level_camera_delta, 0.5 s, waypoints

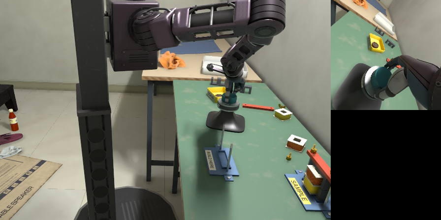R 270 425 995, 0 100 0, 47 0 88, 65, tips 12 0 104, 19 78 106, 5 78 106, -8 34 56, -18 32 50. Base. Camera 1338, 2 44 90, 100 -4 0

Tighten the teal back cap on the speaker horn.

R500501500500503500489t500505500i500496500m500494500r500500500l500500499
